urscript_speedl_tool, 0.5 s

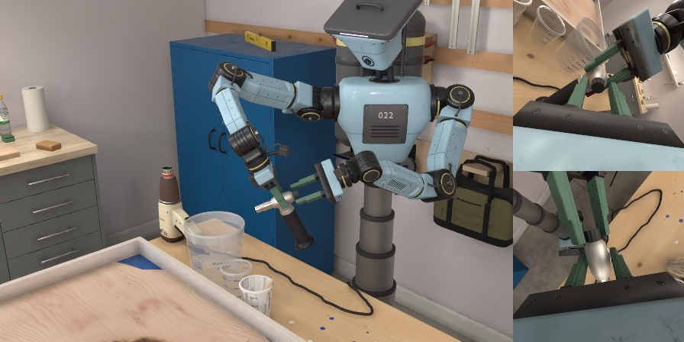R 59 671 1607, 50 86 1, 2 0 -100, 41. L 100 652 1608, -93 36 -2, -27 -67 70, 38. Camera 889, -1 34 94, 100 2 0

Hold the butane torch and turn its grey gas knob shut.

speedl(in_tool([0.000, 0.000, 0.000, 0.00, 0.00, 0.00]), a=5) # right
rq_move(252) # right
speedl(in_tool([-0.001, 0.000, 0.000, 0.00, 0.00, 0.00]), a=5) # left
rq_move(255) # left
